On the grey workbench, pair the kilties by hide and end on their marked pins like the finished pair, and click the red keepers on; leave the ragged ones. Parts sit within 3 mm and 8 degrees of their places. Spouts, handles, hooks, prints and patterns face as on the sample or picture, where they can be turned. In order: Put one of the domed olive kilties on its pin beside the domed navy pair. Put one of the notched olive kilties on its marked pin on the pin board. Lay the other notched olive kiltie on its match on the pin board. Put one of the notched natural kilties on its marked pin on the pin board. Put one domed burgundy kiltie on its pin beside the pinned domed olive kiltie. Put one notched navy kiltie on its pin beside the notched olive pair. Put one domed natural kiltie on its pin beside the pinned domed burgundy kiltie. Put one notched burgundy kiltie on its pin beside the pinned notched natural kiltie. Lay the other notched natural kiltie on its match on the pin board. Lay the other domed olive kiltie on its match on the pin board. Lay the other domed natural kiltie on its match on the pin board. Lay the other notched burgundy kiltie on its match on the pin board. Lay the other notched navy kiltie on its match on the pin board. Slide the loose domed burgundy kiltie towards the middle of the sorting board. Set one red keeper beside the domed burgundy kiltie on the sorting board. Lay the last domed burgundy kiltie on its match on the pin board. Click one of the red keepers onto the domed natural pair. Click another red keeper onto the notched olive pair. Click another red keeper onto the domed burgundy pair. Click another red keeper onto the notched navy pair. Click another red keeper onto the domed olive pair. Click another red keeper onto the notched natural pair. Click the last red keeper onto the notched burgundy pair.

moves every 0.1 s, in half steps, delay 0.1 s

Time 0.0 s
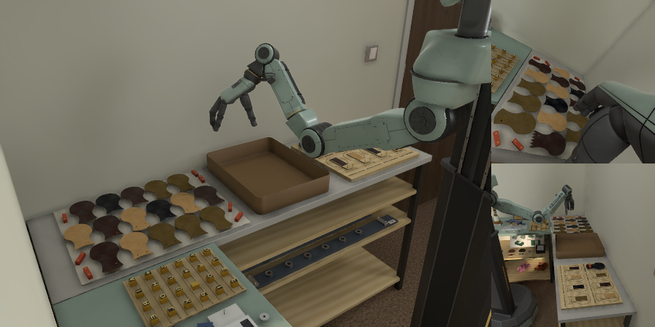C526 R491632605500600500402500478115t519487648i527625649m505626650r484626645e559631565

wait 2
Ri501500500m501500500r500488501
Ri502500500m502500500r500451492
Ri503500500m502500500r502430465
Rm502500500r503443438
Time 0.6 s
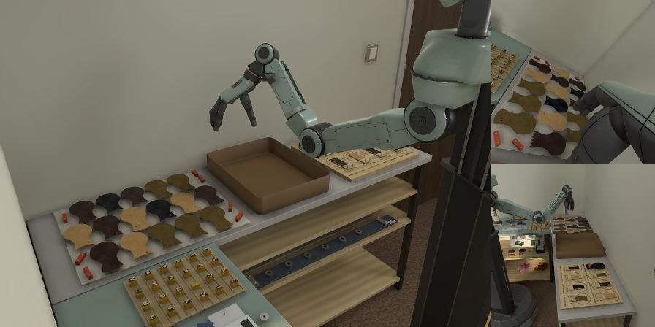C526 R491632605500600500402500478115t519487648i529625649m507626650r483589642e559631565

Rr503475446
hold
Rr500500492
Ri500499500
